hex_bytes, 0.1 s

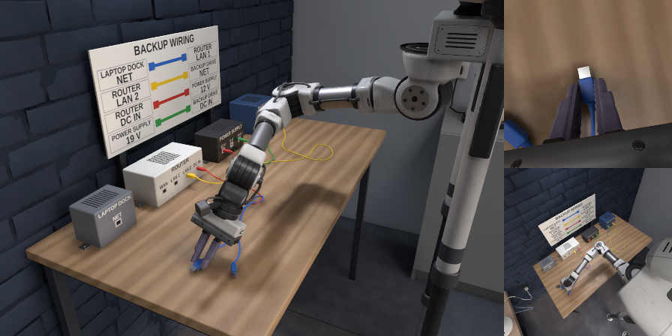R -123 577 730, -45 86 -25, -83 -30 47, 15. Base. Camera 597, 0 43 90, 100 1 0

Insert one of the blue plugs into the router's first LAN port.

7F581280B8B986C876DE4800800800
